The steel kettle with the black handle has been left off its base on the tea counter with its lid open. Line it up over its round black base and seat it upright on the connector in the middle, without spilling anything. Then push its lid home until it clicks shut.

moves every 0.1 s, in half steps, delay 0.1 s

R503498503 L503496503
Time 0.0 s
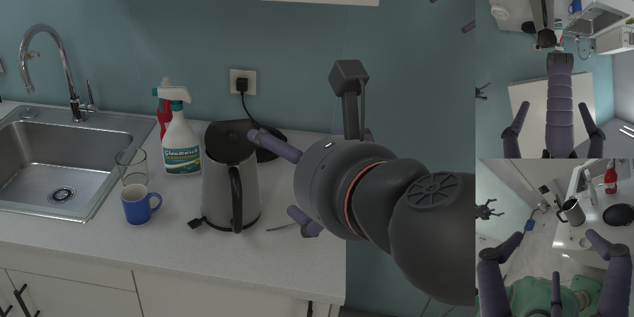C537 R610572479416541464464506593102e691496437 L515572346472542586415531457102e609512320

R503500501 L503500503
R503508501e501512502 L503508503e498512501
R504522501e501524502 L503520501e498524501
R505536503e500538500 L504532501e500538500
R505548503e499546504 L504546501e499548498
R503556503e498552507 L503556503e497556499
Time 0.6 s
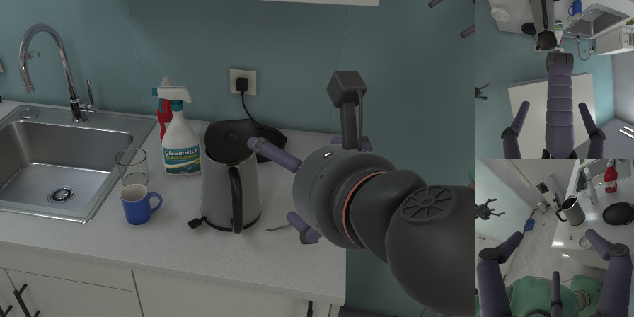C537 R610575479416541464464506593102e691499437 L515576346472542586415531457102e608515320

R503560501e497554509 L503560503e496558499
R503554503e497550505 L503552503e497554499
R503550503e499550503 L503546501e500550500
R505546503e501548502 L503542501e500548500
R503550501e501550502 L503548501e497552499
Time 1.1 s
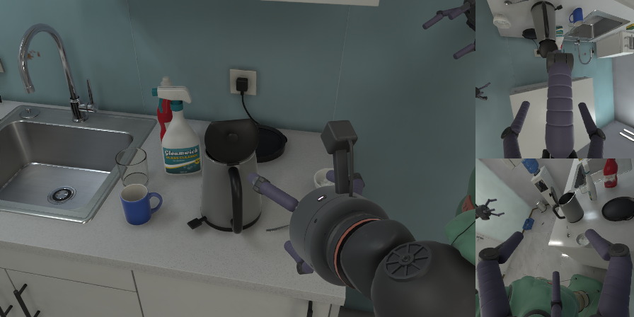C537 R610587479416541464464506593102e690510438 L515588346472542586415531457102e608527320

R503546501e501548502 L503544501e498548501
R503540501e501544502 L503540503e500544500
R504538501e503542501 L503536501e500542500
R505544503e501546502 L505544503e500548500
R503546503e503550501 L503544503e500550500
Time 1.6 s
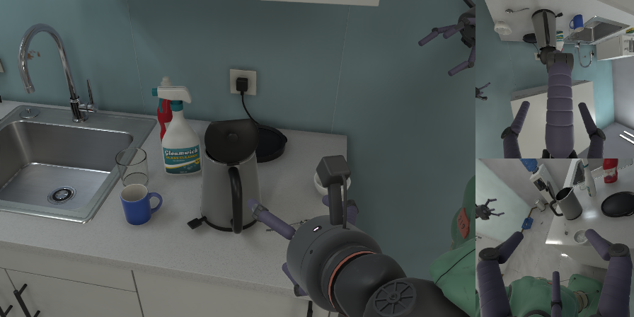C537 R610597479416541464463506593102e690519438 L515598346472542586415531457102e608537320

R503548503e502552499 L503544503e500552500
R503550501e503554501 L503548501e500554500
R503552501e501554502 L503552501e498556501
R503548501e501550502 L503548501e498552501
R503544501e501548502 L503542501e500546500
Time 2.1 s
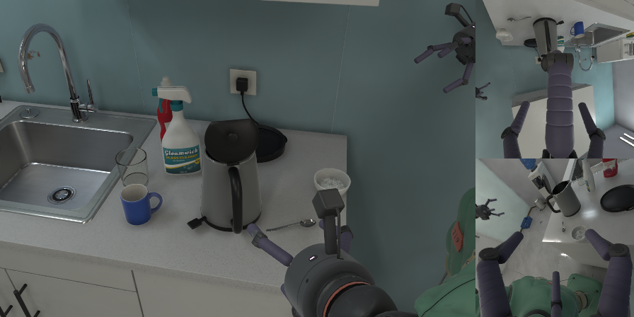C537 R610609479416541464464506593102e690531438 L515609346472542586415531457102e608548320

R504544501e501546502 L503540503e500544500
R505546503e501548502 L503544503e500548500
R503542503e503554497 L503540503e503550501
R503534503e506552492 L503532501e503546501
R503520501e506536494 L504518501e503530501
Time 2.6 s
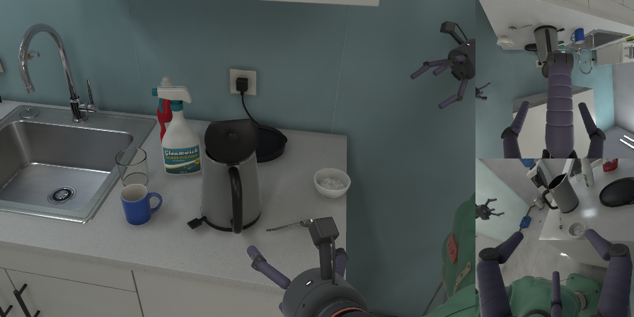C537 R610619479416541464464506593102e690541438 L515619346472542586415531457102e608558320

hold
hold
hold
hold
hold
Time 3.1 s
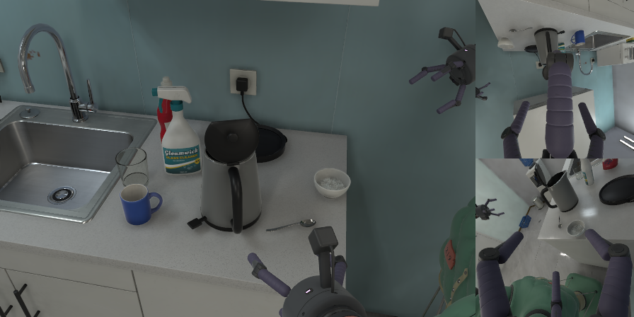C537 R610621479416541464463506593102e691546437 L515622346472542586415531457102e609562320

hold
L505500509494506502461
L506502519486514502500
L509508535477526505500
L513512548466538506500
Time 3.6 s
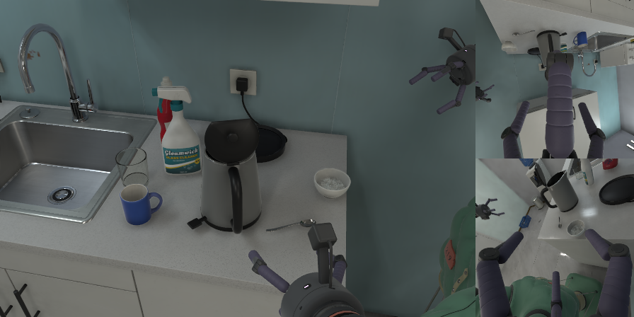C537 R610622479416541464464506593102e691546437 L516623348475545586413529460102e608562321

L517516560458548507500
L519520567452554507500
L520522569448558508500
L520520569447558511500
L520520569447560511500
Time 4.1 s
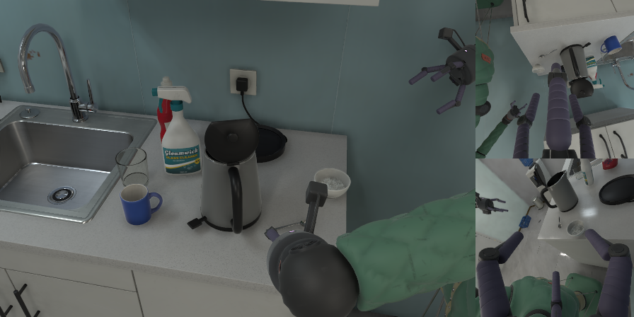C537 R610622479416541464464506593102e691546437 L519627361502571570402515488063e602562328

L517518568447560511500
L517520566450560514500
L516518564455562516500
L515518562458564520500
L515518562460566521500
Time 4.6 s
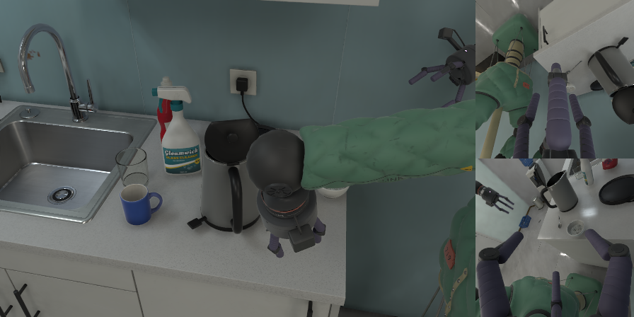C537 R610622479416541464464506593102e691546437 L522632375518592534405508529063e597560340

L513516561460566521500
L511514562460566521500
L511514562460566521500
L511516562460566521500
L511516562461566523500
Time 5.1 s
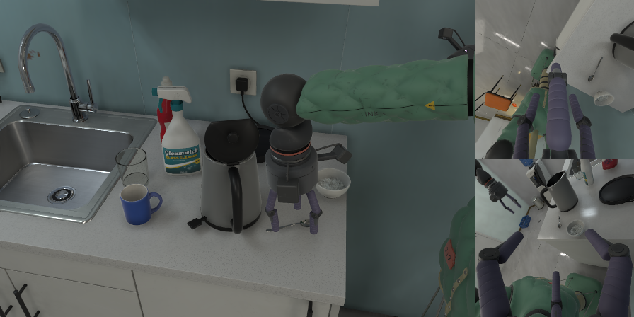C537 R610622479416541464464506593102e691546437 L524636388511599497429510569063e596558354

L509514562461566523500
L509514560464566524500
L509512560465568523500
L508512558468568525500
L506512559468568525500
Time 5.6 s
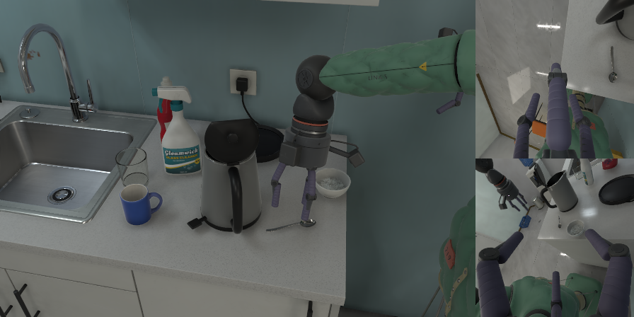C537 R610622480416541464464506593102e691546437 L525640402485594470467524592063e599557366

L505512557468568525500
L503512556468568525500
L499512549468568525500
L493514544468570525500
L484520541467570523500
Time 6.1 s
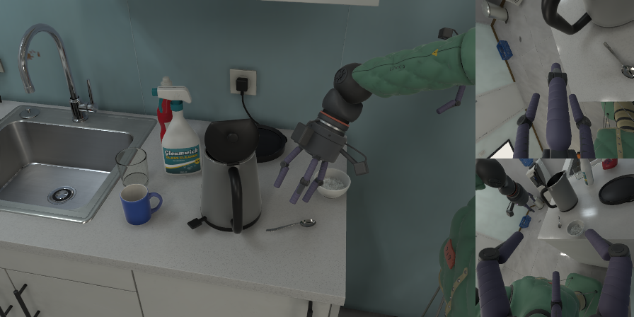C537 R610622480416541464464506593102e691546437 L526643414451580465509544589063e604556374

L473526540467568523500
L458536534469564522500
L450540526473558521500
L452538515478546517500
L460528506485534513500
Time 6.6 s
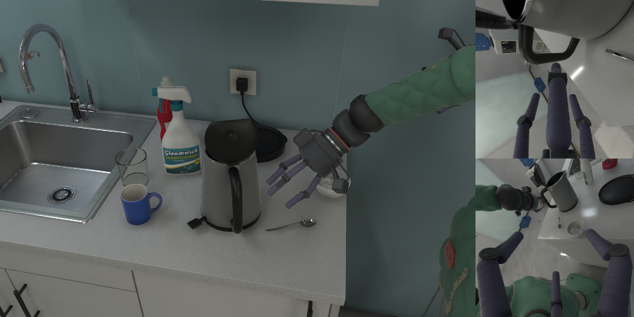C537 R610622480416541464464506593102e691546437 L518651422426563478538567564063e603559377

L475514502492520509500
hold
hold
hold
L501498497
hold
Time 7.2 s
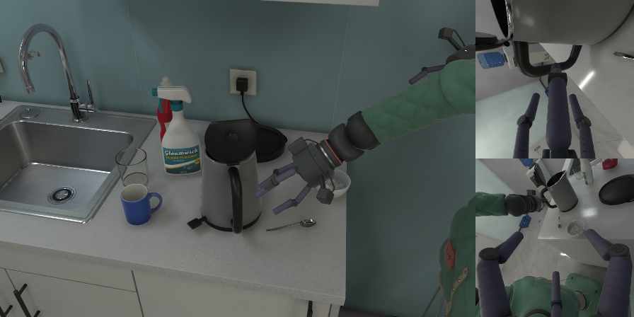C537 R610622480416541464464506593102e691546437 L513654422420558484542572556063e600562377

L492504496
L481512493
L463524491
L452534488
L443540486
L443542485
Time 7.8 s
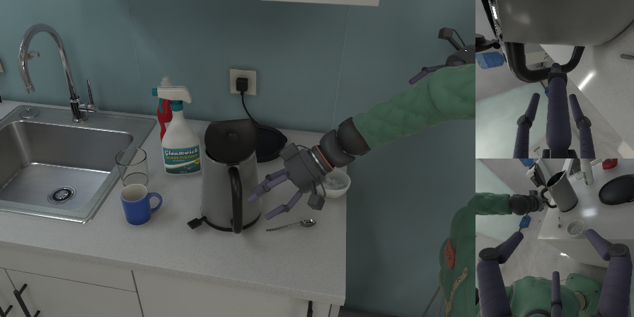C537 R610622480416541464464506593102e691546437 L508657421420558484541572556063e596565377

L445538486
L452532488
L462526491
L470518493
L484510495
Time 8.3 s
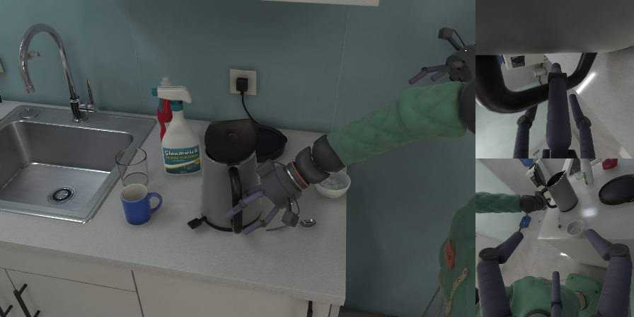C537 R610622480416541464464506593102e691546437 L496666419421559484542572556063e588573379

hold
L499498498500502500500
hold
hold
L502496499500500500460
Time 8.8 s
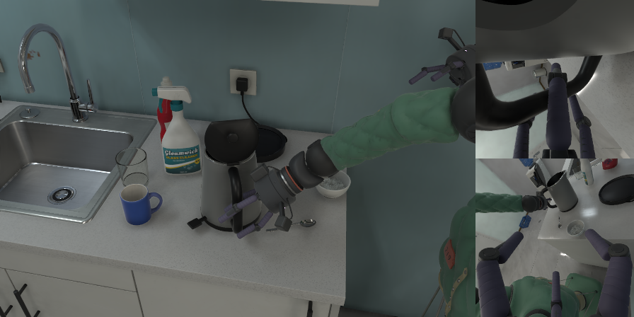C537 R610622480416541464464506593102e691546437 L494668418420559485542572556063e587575379

L503496501500500500460
L503496503500500500460
L501496504500500500460
L501496504500500500460
L501498502500500500465
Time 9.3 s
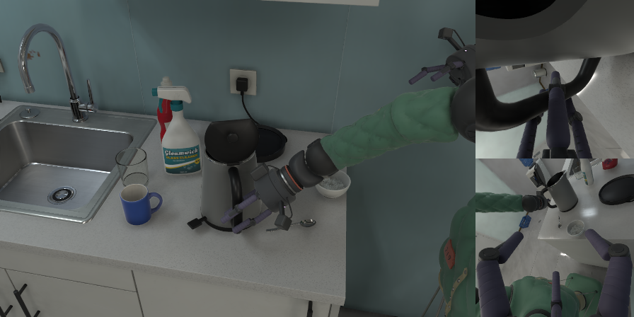C537 R610622480416541464464506593102e691546437 L494668419421559484542572555034e587575379

hold
L501496502
L501494502505500503500
L501488502509500501500
L501482504511500503500
L501472504516500503500
L502452508
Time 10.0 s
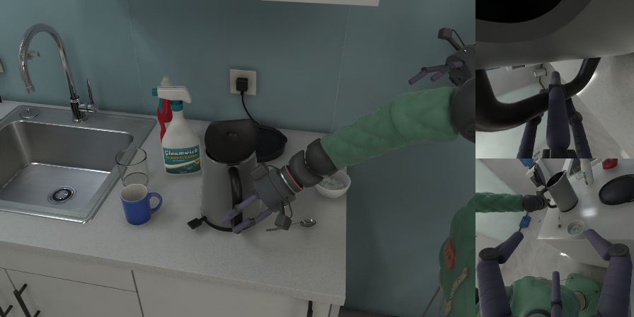C537 R609622480416541464464506593102e691546437 L494668419421559484542572556034e587575379

L501430510
L504420520
L508428533
L512446557511502503500
L516462577511504503500
